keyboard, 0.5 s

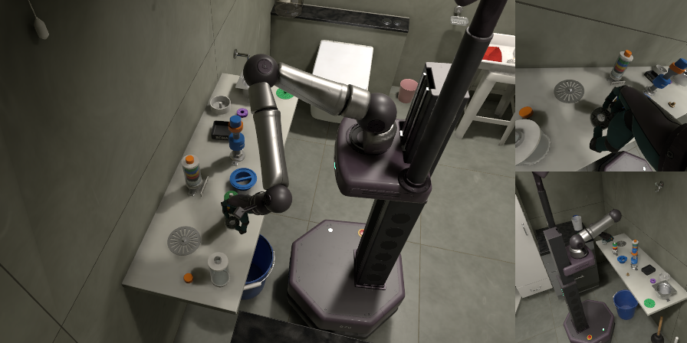R -83 1141 724, -26 95 -19, -60 0 80, 25, tips 16 19 107, 17 74 108, 6 44 65, -10 41 59, -22 41 53. Base. Camera 2070, 0 77 63, 100 0 0

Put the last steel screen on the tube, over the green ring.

> a5 r30 w74 q2 x15 ring -1 1 -1 little 0 1 -1
